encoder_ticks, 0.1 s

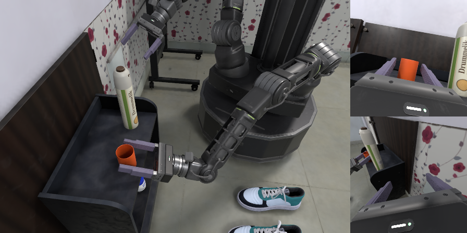R joints 15 -36 -23 143 41 13 83, 415 -430 560, 86 -11 -50, 1 -97 23, 110. L joints -19 88 -25 48 -33 -72 -148, 776 -152 466, 56 -75 35, -80 -60 0, 79. Torso joints 9. Camera 1013 201 1027, -57 -41 -71, -58 81 0
2217,1638,1784,3670,2512,2197,2995,110,1828,3052,1766,2600,1670,1234,368,79,9

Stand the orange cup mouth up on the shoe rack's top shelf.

2217,1638,1784,3670,2513,2197,2994,110,1822,3013,1762,2678,1668,1194,353,79,9
